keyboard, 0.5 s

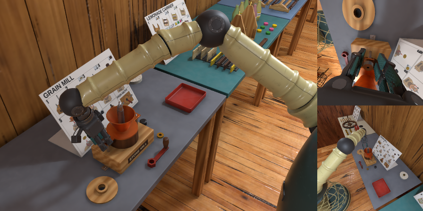R -206 759 724, 21 95 22, -72 0 69, 35. Base. Camera 903, 0 63 77, 100 0 0

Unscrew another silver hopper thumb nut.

> a5 w17 e51
